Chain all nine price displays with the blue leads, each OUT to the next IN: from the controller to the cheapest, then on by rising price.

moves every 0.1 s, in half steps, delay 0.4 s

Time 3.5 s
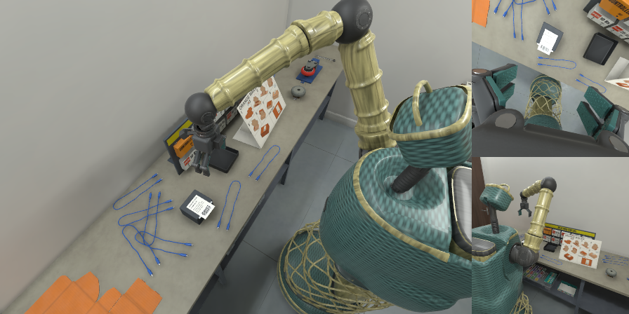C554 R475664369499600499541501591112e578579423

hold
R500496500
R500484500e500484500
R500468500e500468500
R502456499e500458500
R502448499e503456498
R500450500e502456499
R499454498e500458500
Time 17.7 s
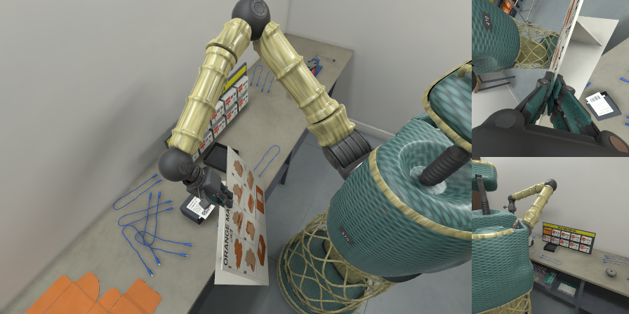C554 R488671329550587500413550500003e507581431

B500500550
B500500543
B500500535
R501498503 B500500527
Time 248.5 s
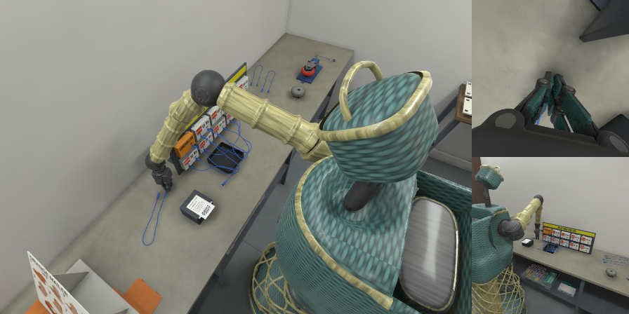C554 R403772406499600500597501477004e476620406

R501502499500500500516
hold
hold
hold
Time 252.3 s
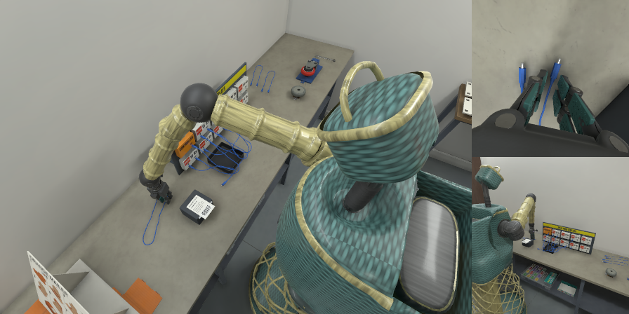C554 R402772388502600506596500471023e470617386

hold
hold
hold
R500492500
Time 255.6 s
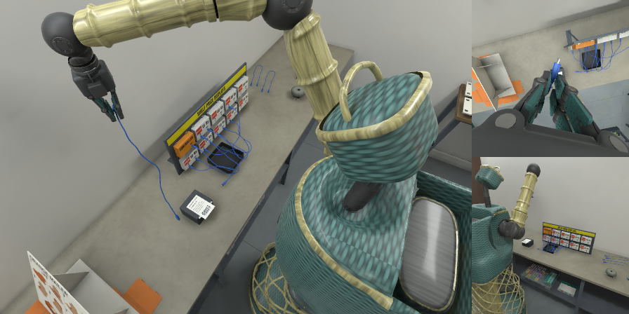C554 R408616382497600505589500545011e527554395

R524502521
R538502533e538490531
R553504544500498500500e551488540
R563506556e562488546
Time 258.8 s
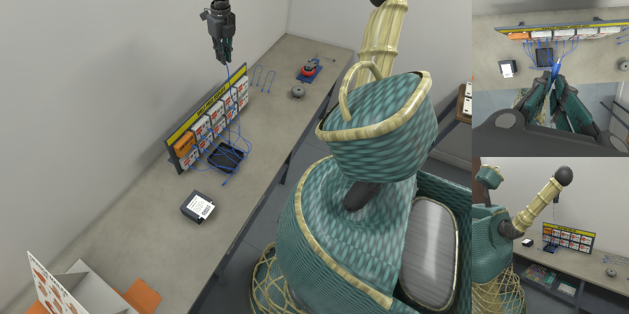C554 R487620452497600504580500560011e608565442

R536502532500498500500e536548543
R574506565500494500500e569594581
R594512585499492501500e578616588
R594512585499494499500e569614575
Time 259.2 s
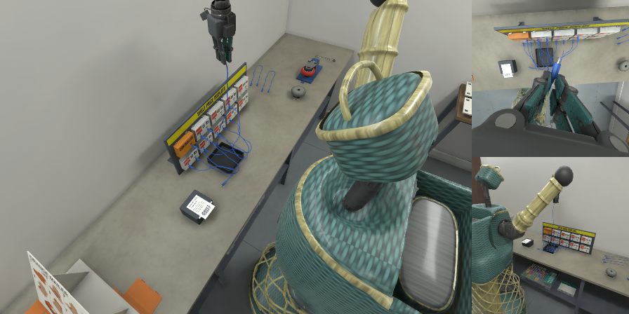C554 R487620452496600504580500560011e608565442

R588508575500494497500e561614563
R581506567502492496500e556610552
R581506564503492497500e553610544
R582508566503494497500e550612538
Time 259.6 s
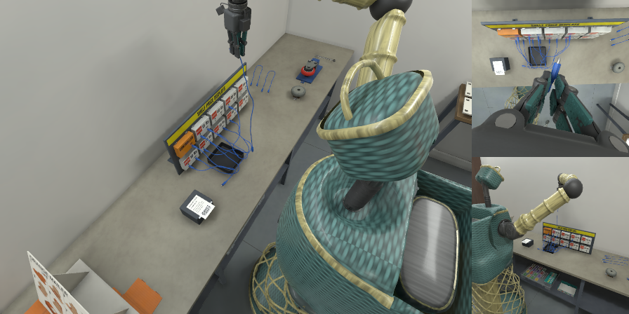C554 R502622466495600504578502563011e620581455

R584516570500494497500e543624539
R585532575500492497500e534634539
R579554574500492497500e543614521
R561562563501494499500e539578505
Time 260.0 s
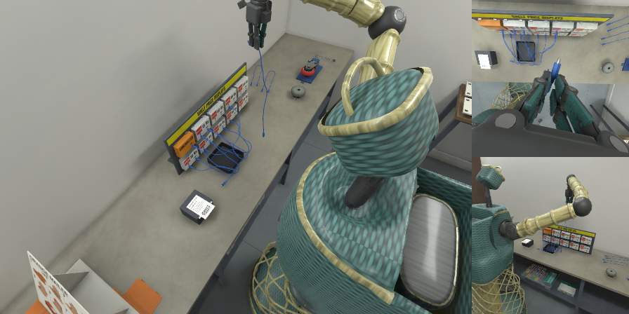C554 R521624482495600504574501567011e632604467

R531538532
R503508503
R489494488501500499500
R490490480
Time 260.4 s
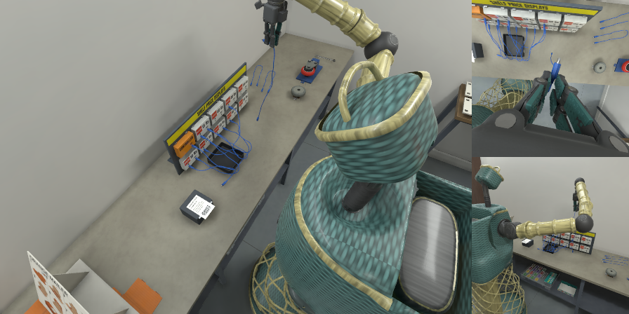C554 R537632497496600503571501571011e641630473

hold
R493492483
hold
hold
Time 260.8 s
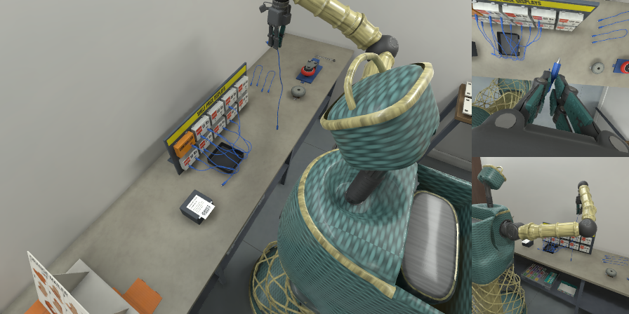C554 R540636502495600503570501571011e643633473

hold
hold
hold
hold
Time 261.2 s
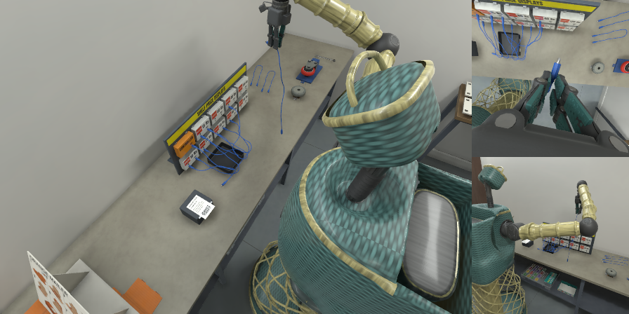C554 R539635500496600504570500571011e643631473

hold
hold
hold
hold
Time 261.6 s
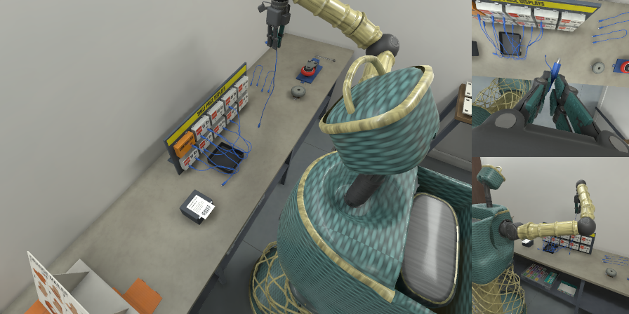C554 R538634498496600504570500571011e643632473

hold
hold
hold
hold
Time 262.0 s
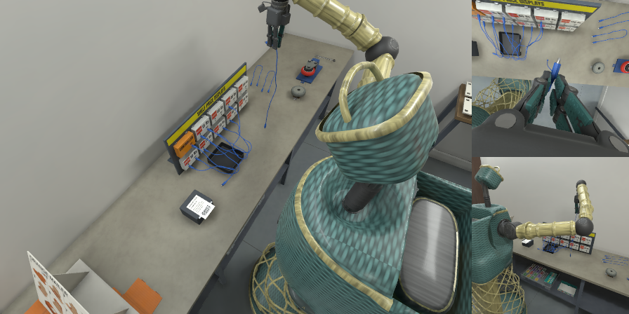C554 R539635499496600504570500571011e644635473

hold
hold
hold
hold
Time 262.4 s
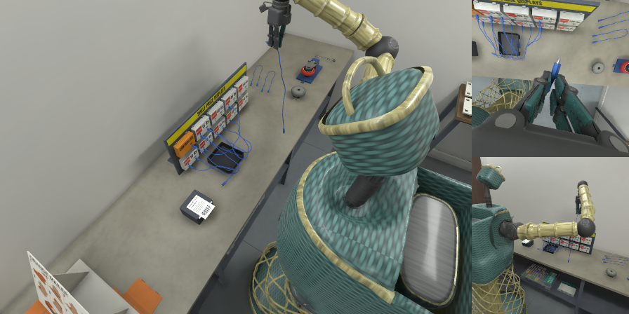C554 R540635501495600504570501571011e644634473

hold
hold
hold
hold
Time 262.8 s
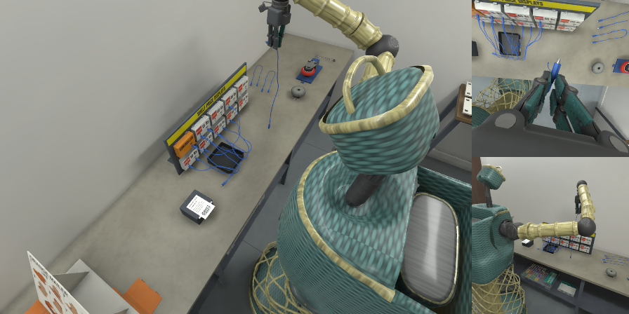C554 R539635500496600504570500571011e643633473

hold
hold
hold
hold
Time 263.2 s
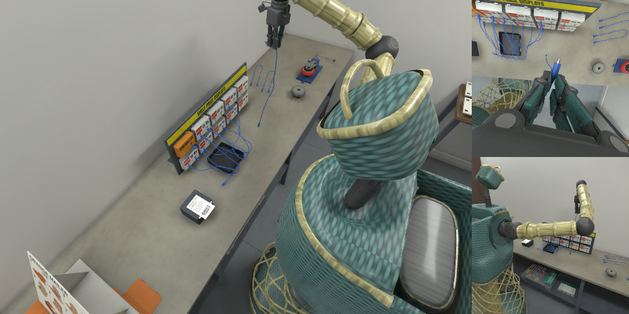C554 R539634499496600504570500571011e643634473

hold
hold
hold
hold
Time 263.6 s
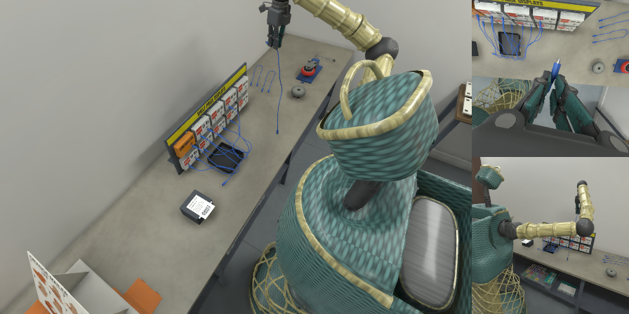C554 R540635500495600504570501571011e644635474

hold
hold
hold
hold
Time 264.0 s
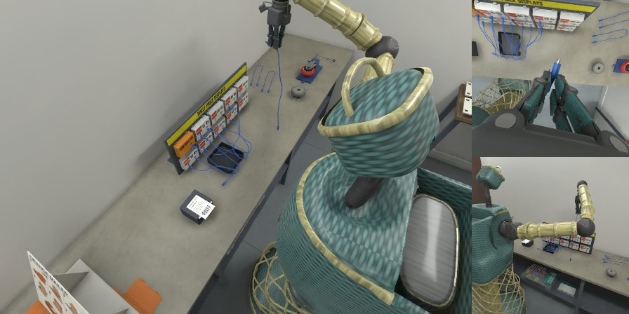C554 R540635500495600504570501571011e644634473

hold
hold
hold
hold
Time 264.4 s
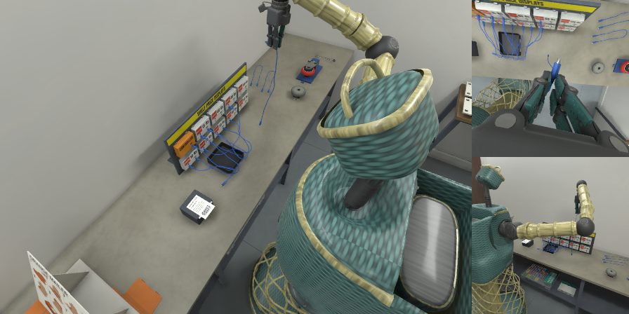C554 R539635499496600504570500571011e643634473

hold
hold
hold
hold
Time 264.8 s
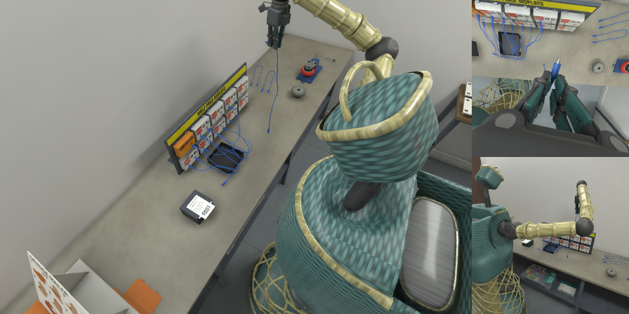C554 R539635500495600504570500571011e644635474

hold
hold
hold
hold
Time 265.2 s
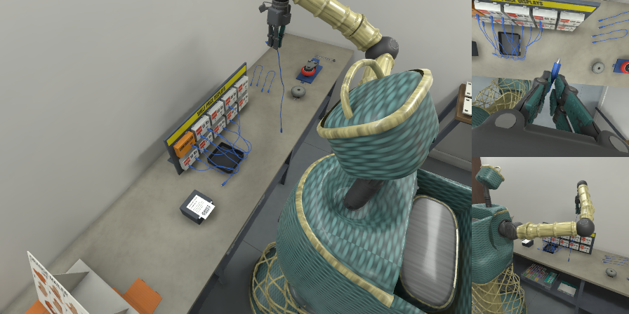C554 R539635500495600504570501571011e644635473

hold
hold
hold
hold
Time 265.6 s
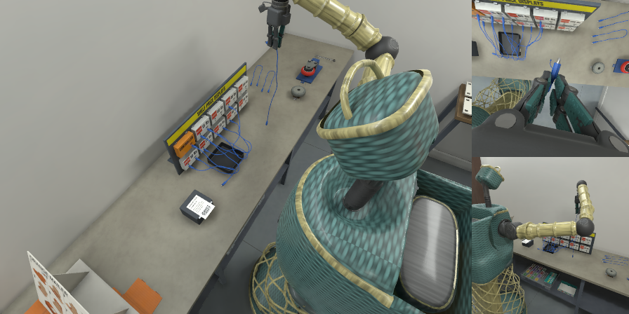C554 R539635499496600504570500571011e644634473

hold
hold
hold
hold
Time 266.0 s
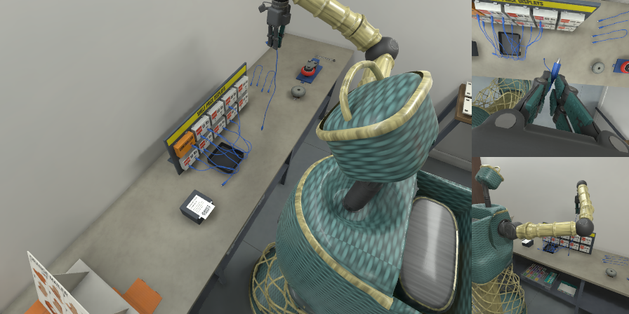C554 R539635500495600504570500571011e644635474

hold
hold
hold
hold
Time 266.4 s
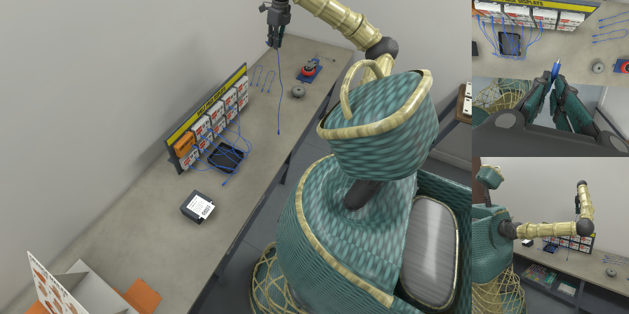C554 R539635500495600504570501571011e644635473

hold
hold
hold
hold
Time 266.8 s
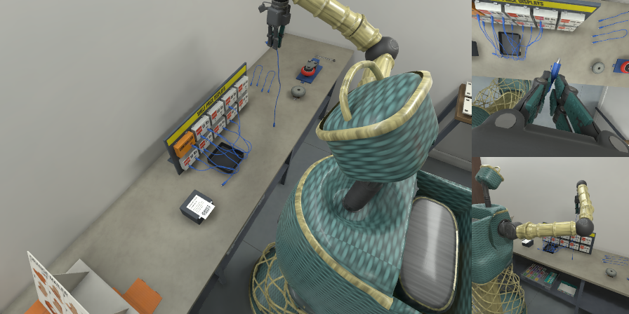C554 R539635499496600504570500571011e644635473

hold
hold
hold
hold
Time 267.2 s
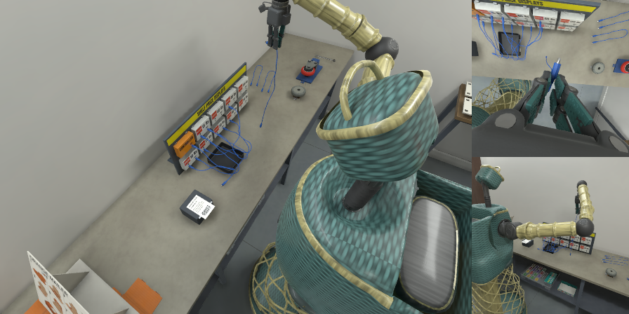C554 R539635500495600504570501571011e644635474

hold
hold
hold
hold
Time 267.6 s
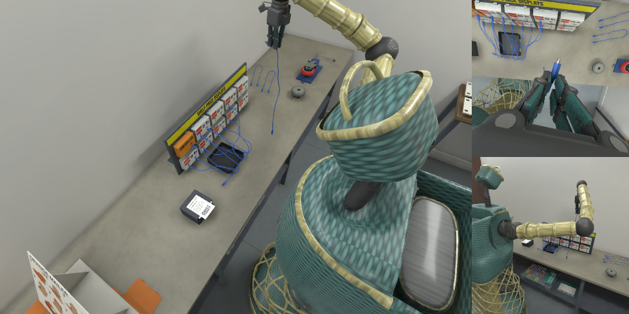C554 R539635499495600504570500571011e644635474

hold
hold
hold
hold
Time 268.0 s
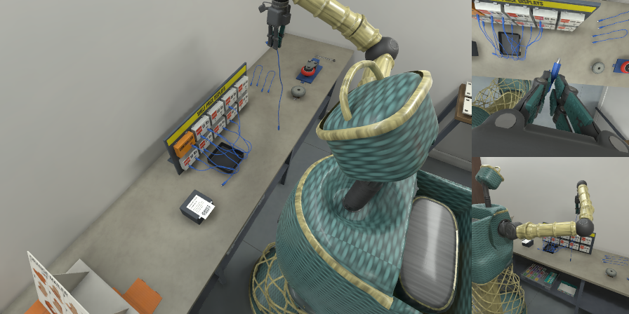C554 R539635500495600504570500571011e644635474

hold
hold
hold
hold
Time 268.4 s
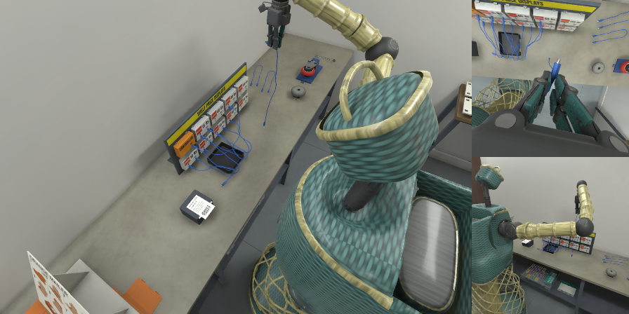C554 R539635500495600504570500571011e644635474

hold
hold
hold
hold
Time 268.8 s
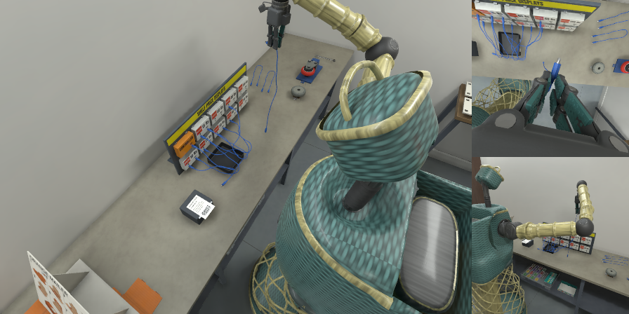C554 R539635500495600504570500571011e644635474

hold
hold
hold
hold
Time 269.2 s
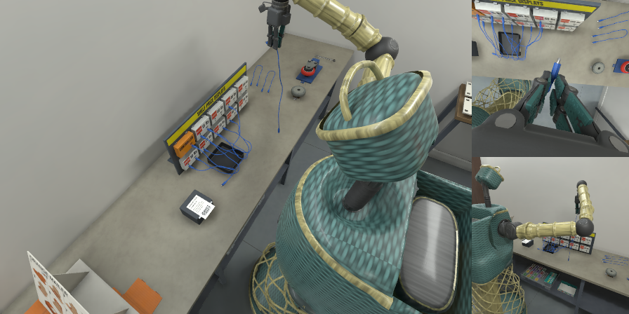C554 R539635500495600504570500571011e644635474

hold
hold
hold
hold
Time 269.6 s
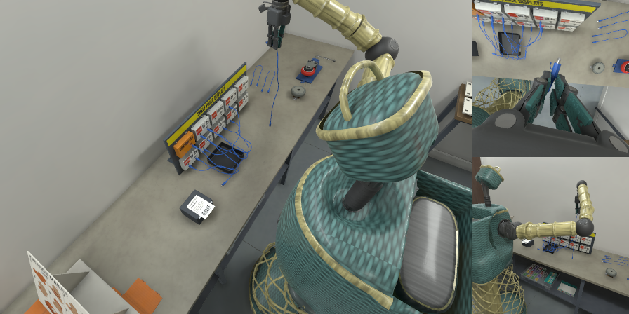C554 R539635500495600504570500571011e644635474

hold
hold
hold
hold
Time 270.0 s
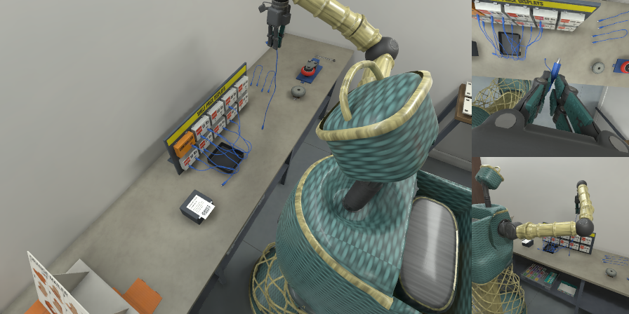C554 R539635500495600504570500571011e644635474

hold
hold
hold
hold
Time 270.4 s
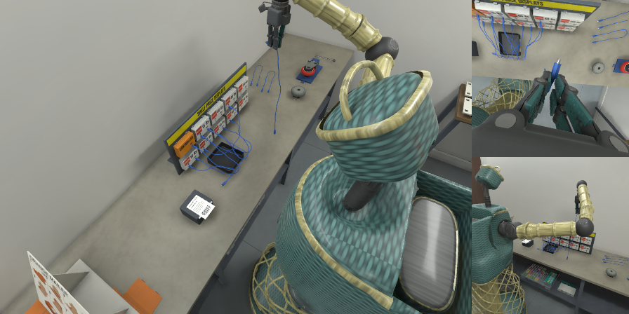C554 R539635500495600504570500571011e644635474

hold
hold
hold
hold
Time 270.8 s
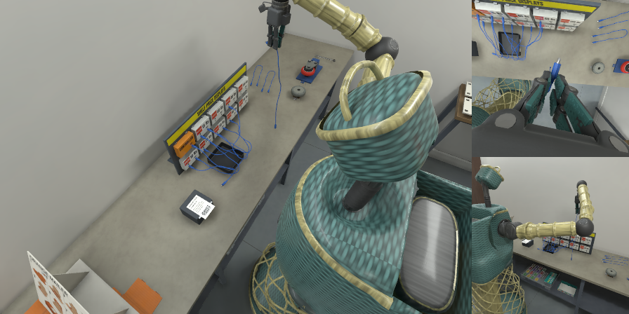C554 R539635500495600504570500571011e644635474

hold
hold
hold
hold
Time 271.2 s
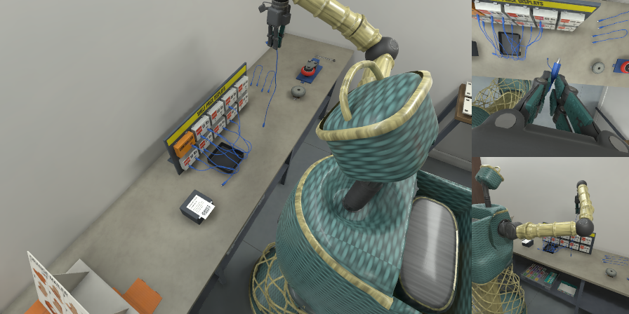C554 R539635500495600504570500571011e644635474

hold
hold
hold
hold
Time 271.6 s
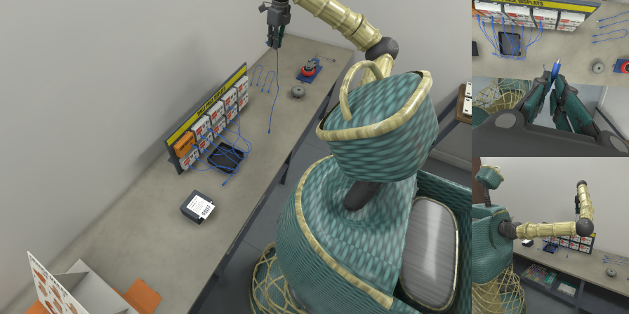C554 R539635500495600504570500571011e644635474

R497506497
R496516498e497516505
R493534501500498500500e497530508
R489552502e495538510
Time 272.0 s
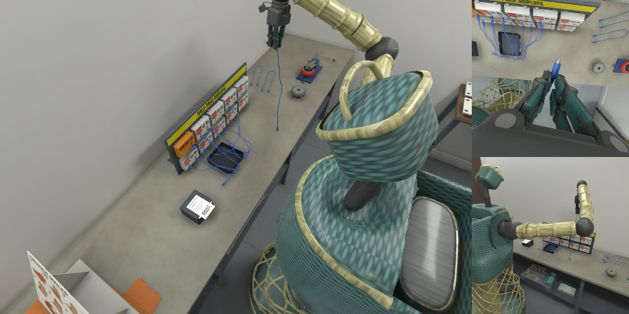C554 R539635500495600504570500571011e644635474

R486568505500498500500e499544508
R486578505500498500500e502542506
R483588505500496500500
R480596504500494500500
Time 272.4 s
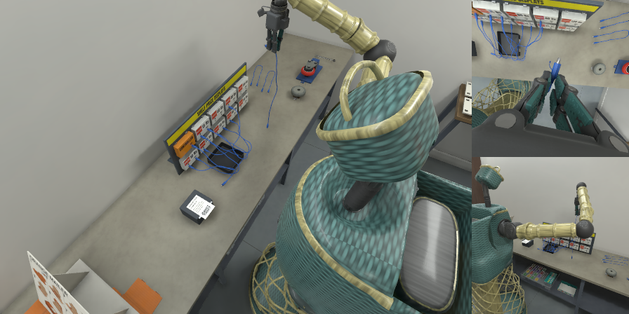C554 R538640500495600504570500572011e643638474

R478600506500494500500
R478602506500494500500
R478602509500494500500
R478600509501494501500
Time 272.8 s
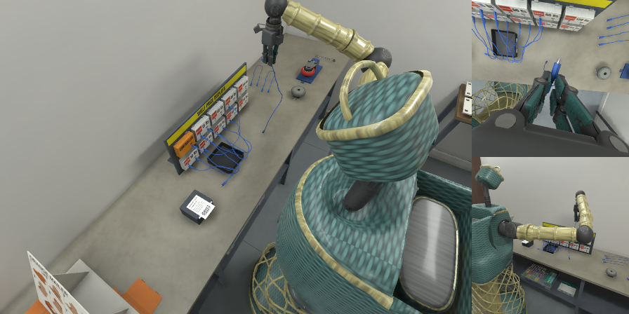C554 R535658501496600504568500573011e644647476

R475600508501494501500
R474600510501494501500
R472600511500494500500
R474600513500494500500
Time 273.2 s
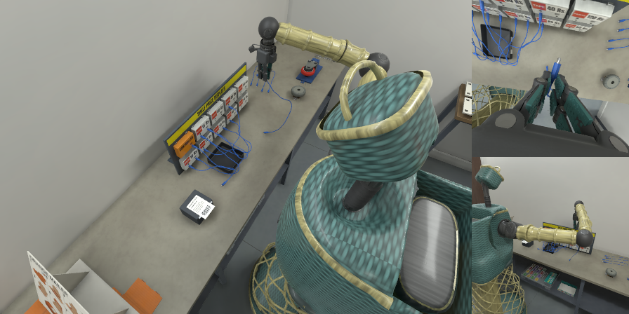C554 R530680503496600503565500576011e645653476

R472598514501494501500
R471598515501494501500
R469598517501494501500
R469598517501494501500
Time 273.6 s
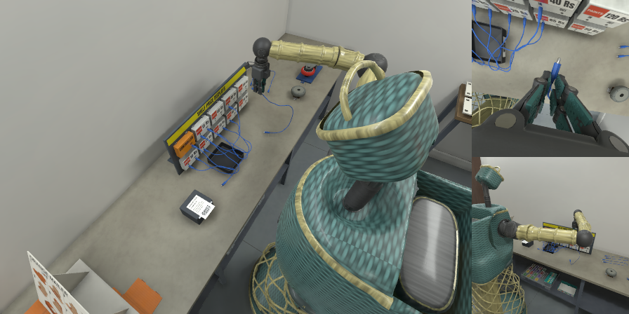C554 R524703506497600503561500579011e643654477

R469596517501496501500
R471596515501496501500
R472592517501496501500
R472588517501496501500
